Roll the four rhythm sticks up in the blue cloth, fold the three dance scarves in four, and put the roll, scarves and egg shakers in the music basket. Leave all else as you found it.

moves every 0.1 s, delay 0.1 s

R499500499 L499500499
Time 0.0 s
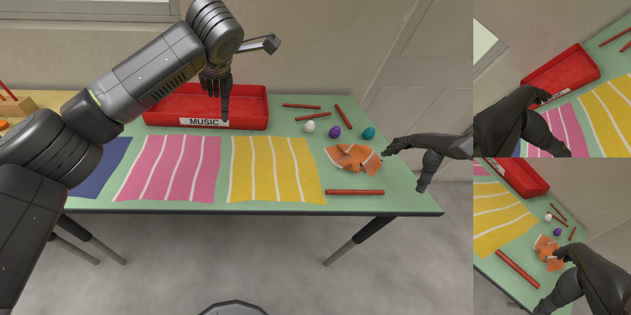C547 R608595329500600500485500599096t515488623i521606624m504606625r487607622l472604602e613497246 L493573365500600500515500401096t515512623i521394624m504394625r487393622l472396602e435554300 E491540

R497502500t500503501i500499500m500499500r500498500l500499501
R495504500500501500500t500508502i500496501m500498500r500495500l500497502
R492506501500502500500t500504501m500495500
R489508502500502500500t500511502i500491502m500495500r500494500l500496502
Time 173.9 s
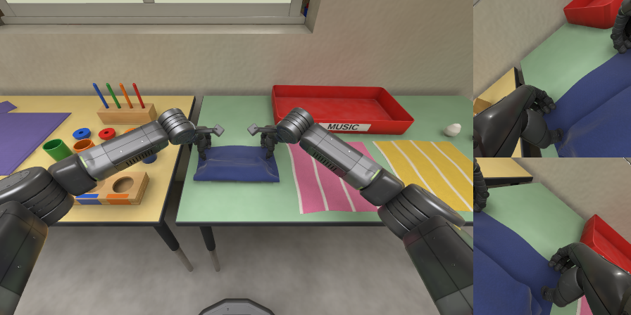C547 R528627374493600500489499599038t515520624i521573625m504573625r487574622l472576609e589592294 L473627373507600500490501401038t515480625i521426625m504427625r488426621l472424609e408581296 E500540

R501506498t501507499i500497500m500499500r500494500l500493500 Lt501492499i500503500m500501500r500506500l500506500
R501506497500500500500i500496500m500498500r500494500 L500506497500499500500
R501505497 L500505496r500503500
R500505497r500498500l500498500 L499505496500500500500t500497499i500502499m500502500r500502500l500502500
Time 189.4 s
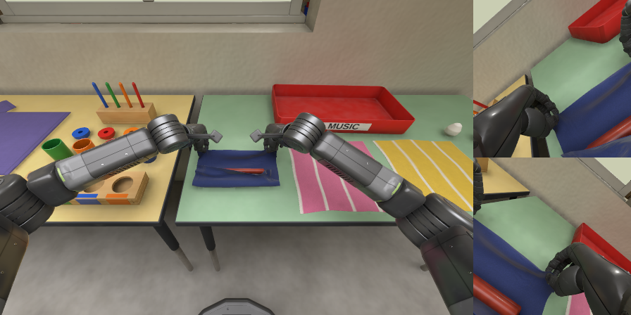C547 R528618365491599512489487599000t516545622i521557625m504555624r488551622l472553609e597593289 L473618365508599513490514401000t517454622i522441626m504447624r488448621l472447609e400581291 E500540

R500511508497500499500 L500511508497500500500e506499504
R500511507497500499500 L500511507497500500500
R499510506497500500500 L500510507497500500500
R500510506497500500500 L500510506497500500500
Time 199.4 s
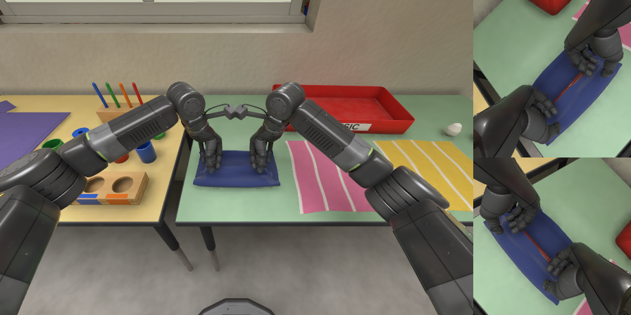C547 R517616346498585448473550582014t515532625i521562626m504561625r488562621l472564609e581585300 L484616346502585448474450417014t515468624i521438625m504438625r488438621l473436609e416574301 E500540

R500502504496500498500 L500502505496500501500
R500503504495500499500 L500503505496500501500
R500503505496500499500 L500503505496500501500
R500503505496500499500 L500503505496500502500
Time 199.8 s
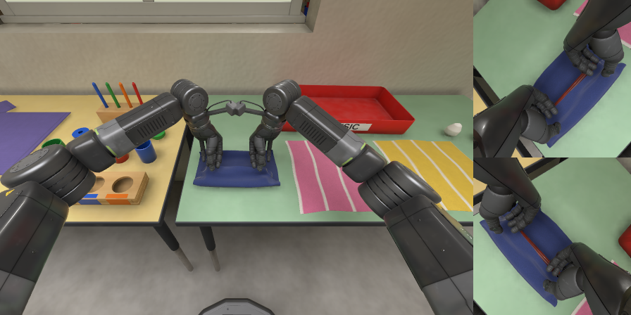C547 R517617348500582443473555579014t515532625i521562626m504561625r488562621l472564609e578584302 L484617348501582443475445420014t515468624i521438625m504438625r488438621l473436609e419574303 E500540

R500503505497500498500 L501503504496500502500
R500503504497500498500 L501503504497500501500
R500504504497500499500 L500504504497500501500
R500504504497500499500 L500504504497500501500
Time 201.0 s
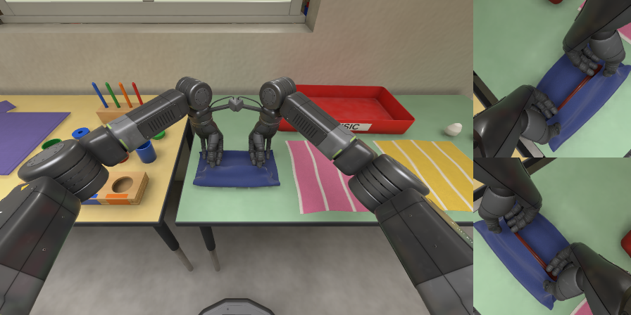C547 R517618351502579439475559577016t515531625i521563626m504562626r488563621l472565609e573581304 L484618351500580440477441423017t515469624i521437625m504437625r488436621l473435609e425572305 E500540

R502490504508502502500t500497500i500502500m500503500r500503500l500503500 L498490504507499499500e490493498
R503491505508502502500t500499500m500502500r500502500l500501500 L496491505508498498500t500503500i500497500m500497500r500498500l500497500
R505492506511503501500t500495500i500504500m500504500r500504500l500505500 L495492506511497499500t501504500i500496500m500496500r500496500l500496500
R506492507514504500500t500499500i500501500m500501500r500501500l500501500 L493492507514495500500t501503500i500497500m500498500r500497500l500497500
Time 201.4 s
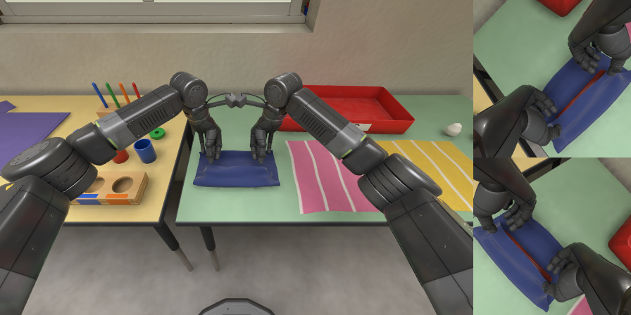C547 R518614354499586449476550583021t515529625i521565626m504565626r488566622l472568609e577580303 L483614354502586449477451416023t514472624i521434625m504434625r488434621l473432609e420570304 E500540

R509492508516506500500t500494500i500506500m500505500r500505500l501506500 L491493509516494500500t500505500i500495500m500496500r500495500l500495500
R511493510516506500500t500499500i500501500m500501500r500501500l501501500 L489494510516494500500t500503500i500498500r500497500l500497500
R513494512516506500500t500494500i500506500m500506500r500506500l500506500 L486495512516494501500t500505500i500495500m500494500r500495500l500495500
R514495513516506500500t500499500i500501500m500501500r500501500l500501500 L486496512516494501500t500502500i500498500m500497500r500498500l500498500
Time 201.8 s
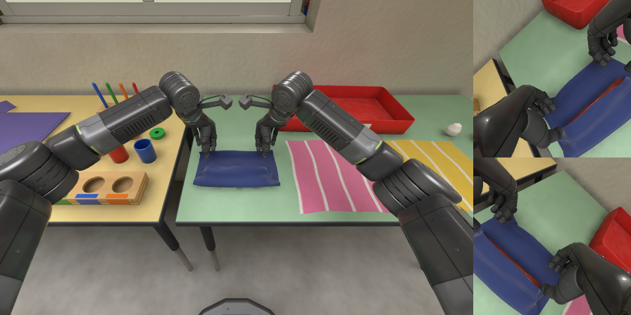C547 R522611359495595469482530594029t515525625i521569626m504569626r487569622l473572610e584581301 L479611359505595469485470406032t515477624i521430625m504430625r488429621l472427610e413570301 E500540

R513497511513505499500t500494500i500506500m500506500r500506500l500506500 L488497511513496500500t500504500i500496500m500496500r500496500l500496500
R510499507509503499500 L491498508509497500500
R505500504505501500500
R502500501 L498500500
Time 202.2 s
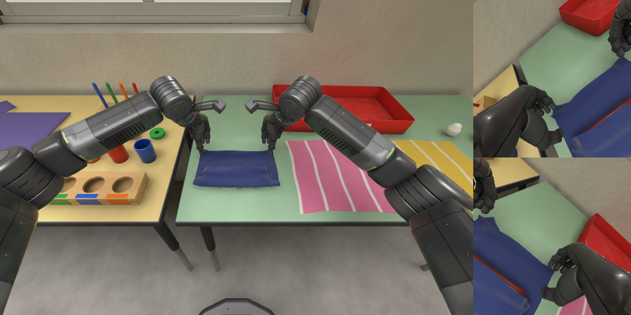C547 R527610364495599485488514598041t515519625i521575626m504575626r487575622l473578610e590582298 L474610364506599485490486401040t515481624i521425625m504425625r488424621l472423610e407571298 E500540

L500500499
hold
L500500499501500500500
hold
hold
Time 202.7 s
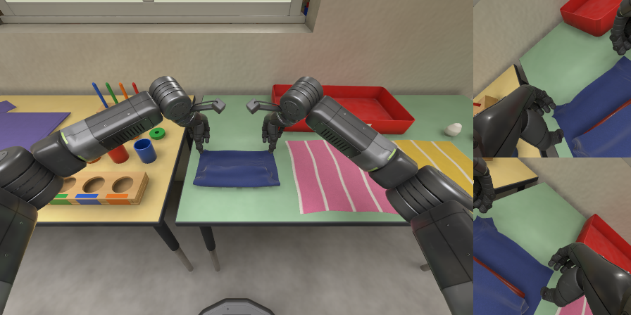C547 R527610364494599486488514598041t515519625i521575626m504575626r487576622l473578610e590582298 L474610364506599485490486401041t515481624i521425625m504425625r488424621l472422610e407571298 E500540

R501504486502502500500l500499500 L499504489502499499500
R503508473505503501500t500501500i500499500m500499500r500499500 L498507478505497499500m500501500r500501500l500501500e483504489
R504513462508504501500 L498512469508496499500
R504515460510505502500e526516477 L498515467510495499500
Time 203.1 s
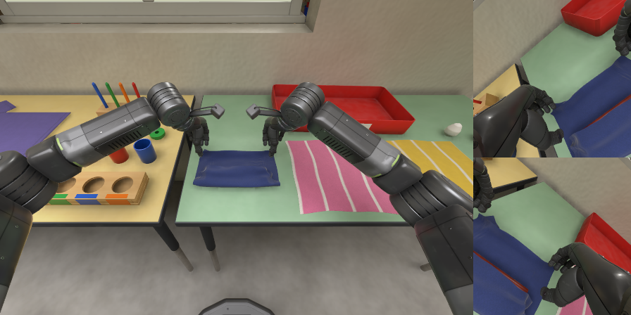C547 R527612357493599491491509599041t515519625i521575626m504575626r487575622l473577610e596586293 L474612359507599491493491401041t515481624i521425625m504425625r488425621l472423610e402572294 E500540

R502518470507504502500 L499518475508496498500t500499500
R501519483504502501500 L500519485
R500520492502501500500 L500520492502499499500
R500520496 L500520495
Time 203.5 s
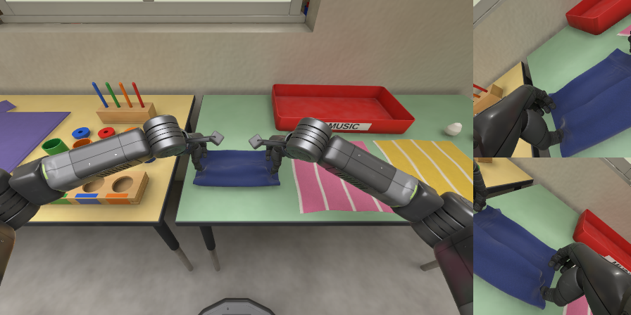C547 R528618348491600500496500600040t515520625i521574626m504574626r487575622l473577610e601590287 L473618351509600500497500400040t515481624i521425625m504426625r488425621l472423610e397577290 E500540

R500516497 L501517497500500500500
R500512498 L501512499
hold
R499503500 L500502499
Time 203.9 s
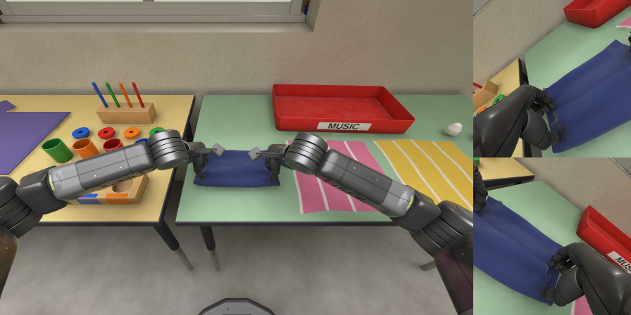C547 R528624347491600501496499600040t515520625i521574626m504574626r487575622l473577610e602593285 L474624350509600501497501400040t515480624i521425625m504426625r488425621l472423610e397580289 E500540

hold
L500501499
R500500499
hold
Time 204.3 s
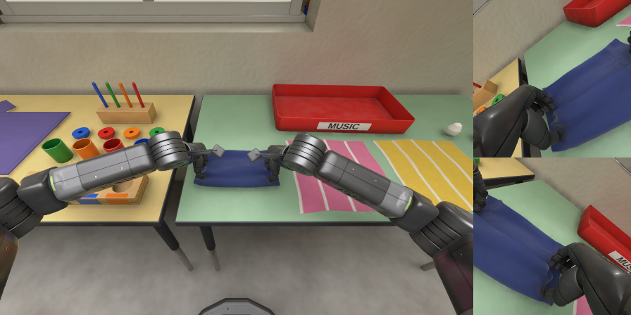C547 R528625347491600501496499600040t515520625i521574626m504574626r487575622l473577610e602594285 L474625350509600501497501400040t515480624i521425625m504426625r488425621l472423610e397580289 E500540

hold
R500500500t500502500i500498500m500499500r500495500l500497500 L500500500i500501500r500504500l500503500
R500500501t501507499i500495499m500498499r500493500l500493500 L500500501t500496500i500503500m500501500r500506500l500506500
R500500501t501511498i500493499m500497499l500493500 Lt500499500m500502500r500501500l500501500
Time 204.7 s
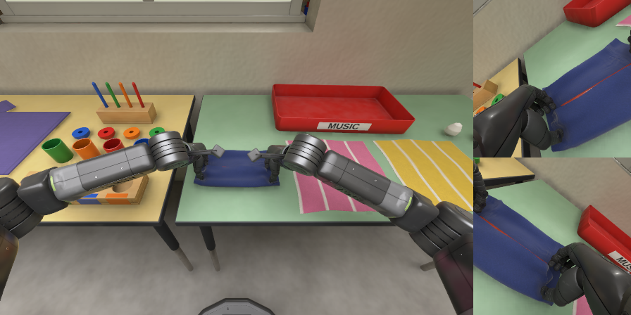C547 R528625347491600501496499600038t515520625i521573626m504574626r487573622l473576610e602594285 L474625350509600501497501400039t515480624i521426625m504426625r488427621l472425610e397580289 E500540

R500501501m500497499r500496500l500494500 L500500501t500496500i500505500m500505500r500505500l500504500
R500501501t500509498i500495499m500496500r500497500 L500500502t500496500i500505500m500505500r500504500l500504500
R500500502t500508499i500495499m500496500r500497500l500497500 L500500502t500494500i500505500m500505500
Rt500506499m500496500 L500500502t500496500i500505500m500505500r500505500l500505500
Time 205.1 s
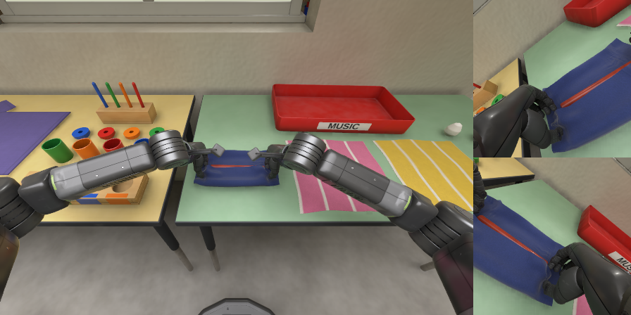C547 R528625348491600501496499600023t516531623i521567625m504571625r487567622l472569610e601594285 L474625350509600501497501400032t515477624i521430626m504430625r488432621l472429610e398580289 E500540

R500500501t500505499i500496499m500497499r500497500l500497500 Lt500495500i500505500m500505500r500505500l500506500
R500501501t500504499i500496500m500496500r500497500l500497500 L500500501i500506500m500505500l500506500
R500500502r500497500l500497500 L500500502t500494500i500506500m500505500r500505500l500506500
R500500502r500497500l500497500 Lt500496500i500506500m500505500r500505500l500504500
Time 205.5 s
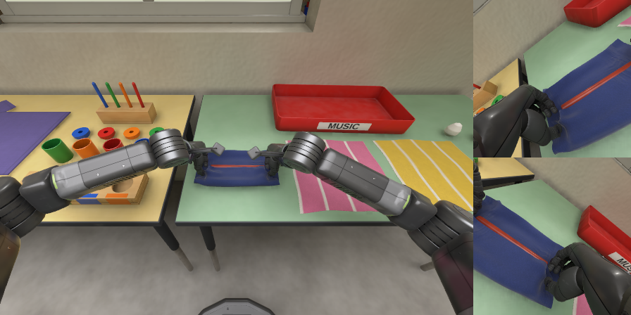C547 R528625348491600501496499600011t516537622i521562624m504566624r487564622l472566610e601594286 L474625351509600501497501400020t515471624i521437626m504436625r488437621l472436610e398580289 E500540

Rt500503500i500497500m500497500r500497500l500497500 L500500501t500496500i500506500m500505500r500505500l501506500
R500501501r500497500 L501500501t500496500i500506500m500505500r500505500l501506500
R500500501i500497499l500498500 L501500502t500496500i500506500m500505500r500505500l500506500
R500500501t500503499i500497499m500497499r500497500l500497500 Lt500496500i500506500m500505500r500505500l500506499
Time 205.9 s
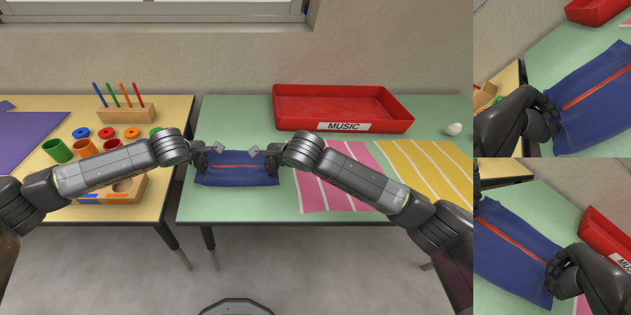C547 R528625349491600501496499600005t516540621i521558624m504562625r488560622l472562610e601594286 L474625352509600501497501400009t515467624i521444626m504442625r488443622l473442610e398580290 E500540

Lt500496500i500506499m500505500r500505500l500506499
Lt500496500i500506498m500506500r500505500l500505500
Rt500502500m500499500 Lt500496500m500506500r500505500
Rr500499500 L500501499t500495500i500503499m500505500r500504500
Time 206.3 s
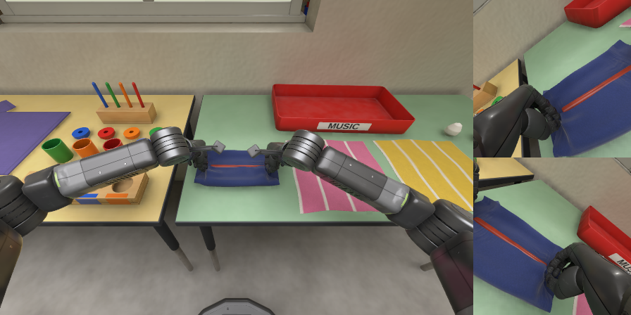C547 R528625350491600501496499600001t516542621i521556623m504560624r488557622l472559610e601593286 L474625353509600501497501400000t515462624i521451625m504448626r488449622l472450609e399580290 E500540

Ri500498500l500499500 Lt500494500
Rt500502500m500499500r500499500 Lt500493499
Rr500499500l500498500 Lt500493499
Rt500503499i500497499m500498500r500499500 Lt500495498i499502499m500502499
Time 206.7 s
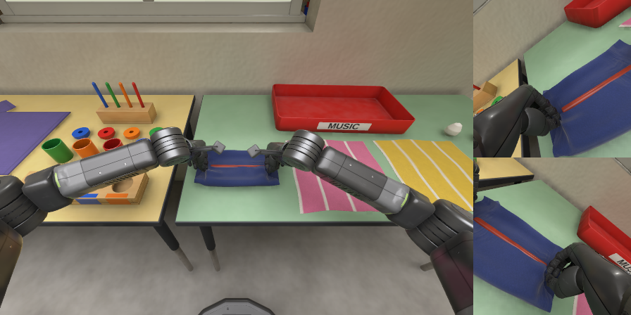C547 R528625350491600501496499600000t516543621i521556624m504559624r488556622l472559610e601593286 L474625353509600501497501400000t515460625i522450625m504452626r488453622l472451610e399580290 E500540

Rr500498500 Lt501491497i499504498m500503498
Ri500496499l500499500 Lt501487495i499507497m501504497
Rt501503499m500499500 Lt502485494i499509497m501505497
Lm501504498
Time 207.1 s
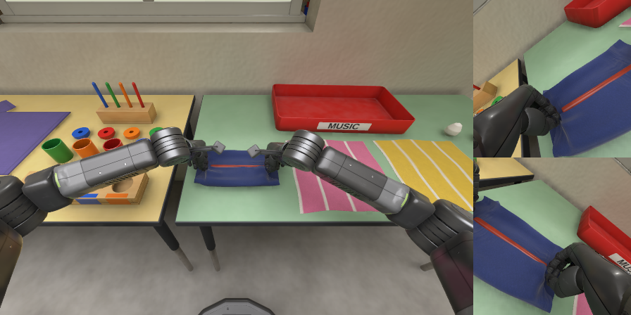C547 R528625350491600501496499600000t515544621i521555624m504557624r488554622l472557610e601593286 L474625353509600501497501400000t515458625i521449625m504453625r488453622l472451610e399580290 E500540

Rm500499500l501499500
Rt501503499r500499500
hold
Ri499497499
Rm500499500
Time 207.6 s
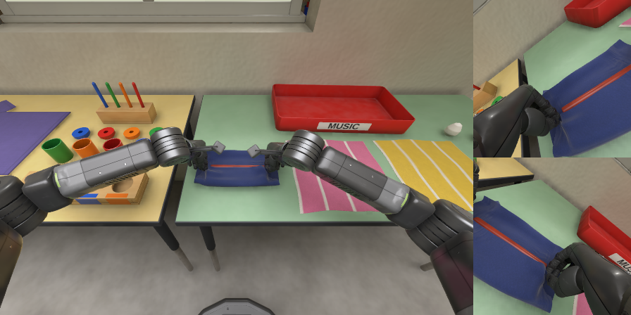C547 R528625350491600501496499600000t515545621i521555624m504556624r488554622l473556610e601593286 L474625353509600501497501400000t515458624i521450626m504453625r488453622l472451610e399580290 E500540

hold
hold
Rl500499500
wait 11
Ri500497499
hold
hold
R500499501 L499496499500501500500t501487495i499508497
R500498503 L498491499500502500500t501492497i499504498m500501499r500498500l500498500
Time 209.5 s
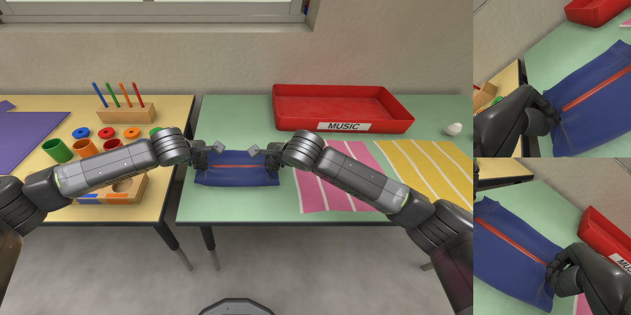C547 R528625350491600501496499600000t514545621i521554624m504556624r488553622l473555610e601593286 L474625353509600500497501400000t515458624i521450626m504453625r488453622l472451610e399580290 E500540

R500496506 L498487499500504499500t500502500i500494501m499491501r500492500l500493500e495489499
R500497508 L499487499499505499500t500501500i500497500m500495500r500494500l501495500
R501498509 L501490498499508499500t501505500i500497499m500492499r500490500l500493500
R500500508 L506495495498510498500t501507500i500490500m500492500r500491500l500493500
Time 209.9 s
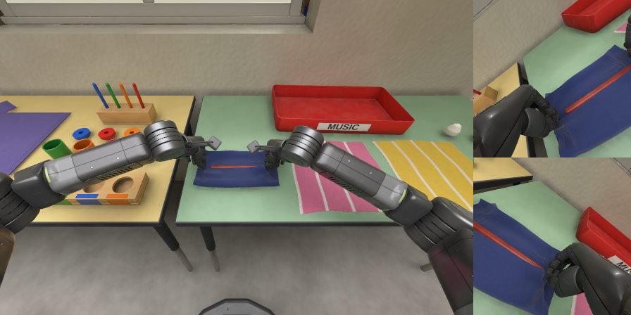C547 R528624353491600501496499600000t514545621i521554624m504556624r488553622l473555610e600593287 L473620353510600499491500400000t514460625i521450626m504447626r488447622l473446610e397577290 E500540

R500500509 L514498489498512498500i500490501r500493500l500495499
R500501508 L521499484497513498500i500492501l500494500
R501502507 L522500483498511499500i500497500
R500502505 L518500487499508499500
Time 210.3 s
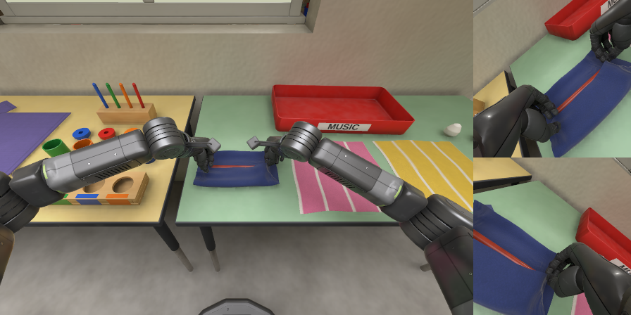C547 R528624357491600500496499600000t514545621i521554624m504556624r488553622l473555610e598592289 L480619347512599494473497404012t515467625i521440626m504440626r488439622l472438609e398577290 E500540

L510500492
L504500497
hold
hold
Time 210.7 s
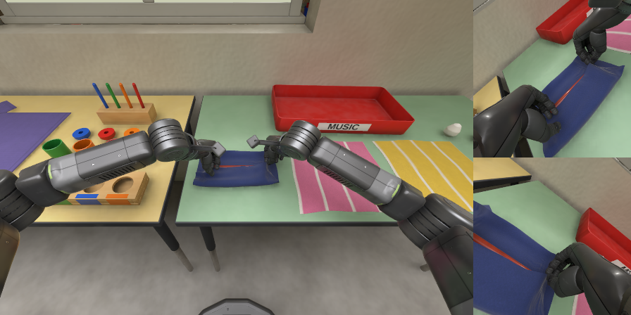C547 R528624358491600501496499600000t514545621i521554624m504556624r488553622l473555610e598592289 L483619346512599493470497405012t515467625i521439626m504439626r488439622l472437609e399577291 E500540

hold
L500502499
L500503499499500500500
L500504499
L500505499
L500505499
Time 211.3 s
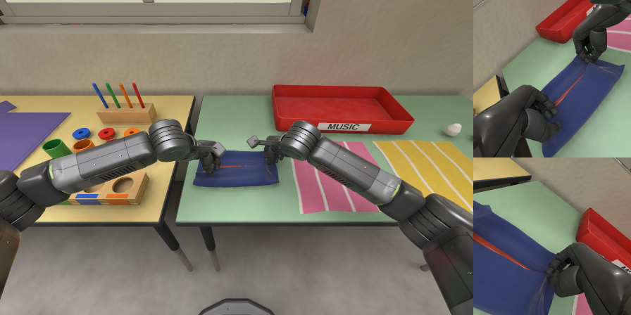C547 R528624358491600501496499600000t514545621i521554624m504556624r488553622l473555610e598593289 L483620346512599492470496405012t515467625i521439626m504439626r488439622l472437609e399578291 E500540

L500505499
L500505500
L500505500
L499505499m500499500
